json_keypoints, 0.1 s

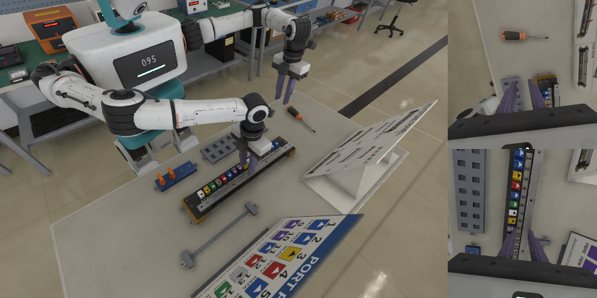R 511 80 99, 0 0 -100, 99 -12 0, 32. L 421 392 182, 0 0 -100, 99 -12 0, 32. Base. Camera 750 -260 679, -47 45 -76, 70 71 -1
{"right": {"points": [510.3, 80.0, 218.9, 485.0, 82.8, 98.8, 536.3, 76.5, 99.0]}, "left": {"points": [420.6, 392.0, 302.0, 446.4, 389.0, 182.0, 394.8, 395.1, 182.0]}, "base": [0.0, 0.0, 0.000]}

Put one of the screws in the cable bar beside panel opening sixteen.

{"right": {"points": [475.2, 54.5, 224.9, 454.5, 56.9, 104.9, 495.9, 51.8, 104.9]}, "left": {"points": [420.5, 391.7, 302.2, 446.4, 388.7, 182.2, 394.8, 394.8, 182.2]}, "base": [0.1, -0.1, 0.000]}
